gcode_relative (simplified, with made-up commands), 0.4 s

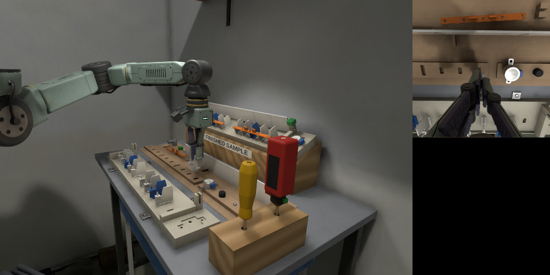R 696 -103 92, 1 0 -100, -7 -100 0, 1. Base. Camera 276 -690 339, 59 76 -26, 79 -61 1

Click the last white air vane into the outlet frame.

G91 G1 X-62.6 Y-48.5 Z28.1 A0.0 B0.0 C0.0 S0.0
